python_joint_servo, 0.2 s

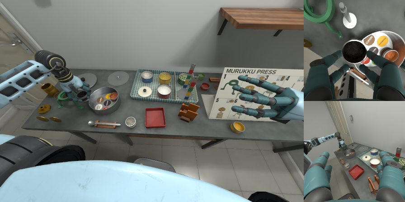R joints -22 51 42 136 130 -64 60, 360 -198 1148, 34 93 -15, 89 -37 -26, 112, tips 19 -66 131, 19 66 131, -19 66 131, -19 -66 131. L joints -31 82 31 109 -97 92 -26, 380 462 924, -1 0 -100, 76 -65 -1, 50, tips 18 33 131, 19 -34 131, -19 -20 129, -19 20 129. Torso joints 685. Base. Head 12 55. Camera 122 15 1374, 56 12 -82, 20 -98 0
right.servo_j([-0.381, 0.885, 0.725, 2.375, 2.266, -1.121, 1.041])
right.gripper.move(0.112)
right.move_thumb(0.019, -0.066, 0.131)
right.move_index(0.019, 0.066, 0.131)
right.move_middle(-0.019, 0.066, 0.131)
right.move_ring(-0.019, -0.066, 0.131)
left.servo_j([-0.540, 1.429, 0.535, 1.899, -1.692, 1.606, -0.450])
left.gripper.move(0.050)
left.move_thumb(0.018, 0.033, 0.131)
left.move_index(0.019, -0.034, 0.131)
left.move_middle(-0.019, -0.020, 0.129)
left.move_ring(-0.019, 0.020, 0.129)
torso.move(0.685)
base.move(0.000, 0.000, 0.000)
head.move(0.206, 0.961)

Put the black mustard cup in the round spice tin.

left.servo_j([-0.538, 1.472, 0.504, 1.903, -1.666, 1.571, -0.629])
left.gripper.move(0.035)
left.move_thumb(0.019, 0.026, 0.130)
left.move_index(0.019, -0.021, 0.129)
left.move_middle(-0.019, -0.022, 0.129)
left.move_ring(-0.019, 0.022, 0.129)
